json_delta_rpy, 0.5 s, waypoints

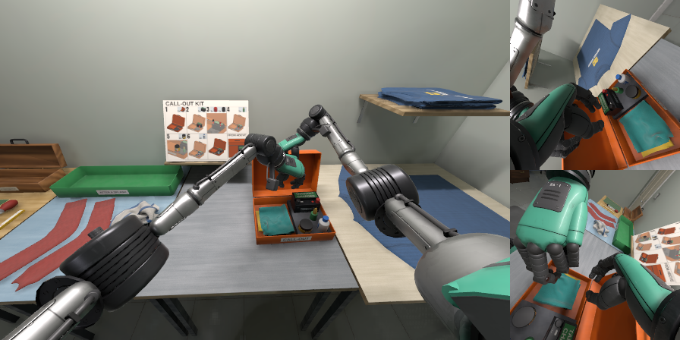R 595 -286 1054, -13 5 -99, 24 97 2, 23, tips 15 27 124, 24 66 126, 7 66 125, -10 40 66, -21 39 60. L 512 -261 1049, 36 -8 -93, 18 98 -2, 22, tips 15 -28 124, 23 -65 126, 6 -66 126, -10 -40 66, -21 -39 59. Base. Head -16 33. Camera 115 -26 1423, 78 -23 -58, -28 -96 1

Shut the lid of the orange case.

{"right": {"position": {"x": 31.6, "y": -19.7, "z": 63.9}, "rotation": {"roll": 3.9, "pitch": -3.2, "yaw": -27.5}, "grip": 0.34, "thumb": {"thumb_x": 0.0, "thumb_y": -4.5, "thumb_z": 0.0}, "index": {"index_x": 0.0, "index_y": 4.5, "index_z": 0.0}, "middle": {"middle_x": 0.0, "middle_y": 4.5, "middle_z": 0.0}, "ring": {"ring_x": 0.0, "ring_y": 0.0, "ring_z": -0.4}, "little": {"little_x": 0.5, "little_y": 0.1, "little_z": -0.6}}, "left": {"position": {"x": -5.3, "y": 131.8, "z": 1.9}, "rotation": {"roll": -1.4, "pitch": 6.1, "yaw": 18.0}, "thumb": {"thumb_x": 0.0, "thumb_y": 0.6, "thumb_z": 0.0}, "index": {"index_x": -0.1, "index_y": 0.0, "index_z": 0.0}, "middle": {"middle_x": 0.2, "middle_y": -0.5, "middle_z": 0.2}, "ring": {"ring_x": -0.1, "ring_y": 0.0, "ring_z": 0.1}, "little": {"little_x": 0.2, "little_y": 0.0, "little_z": 0.0}}, "base": {"forward": -0.1, "left": 0.0, "turn_left": 0.0}, "head": {"pan": 0.1, "tilt": 0.0}}
